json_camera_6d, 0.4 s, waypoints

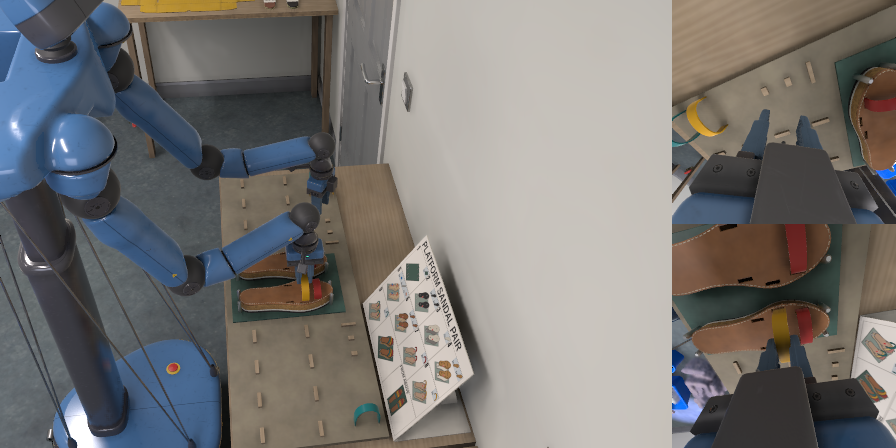R -86 143 1853, -4 71 70, 99 -8 14, 19. L -46 -57 2060, -3 71 70, -41 63 -66, 40. Base. Camera 1526, 4 -71 -70
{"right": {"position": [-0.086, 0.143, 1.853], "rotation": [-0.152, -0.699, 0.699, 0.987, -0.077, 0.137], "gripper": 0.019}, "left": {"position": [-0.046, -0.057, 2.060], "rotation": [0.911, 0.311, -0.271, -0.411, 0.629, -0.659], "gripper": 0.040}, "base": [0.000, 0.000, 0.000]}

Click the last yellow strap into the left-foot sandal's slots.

{"right": {"position": [-0.086, 0.145, 1.855], "rotation": [-0.150, -0.700, 0.698, 0.988, -0.077, 0.135], "gripper": 0.000}, "left": {"position": [-0.045, -0.147, 2.164], "rotation": [0.998, -0.017, 0.067, 0.060, 0.705, -0.707], "gripper": 0.040}, "base": [0.000, 0.000, 0.000]}
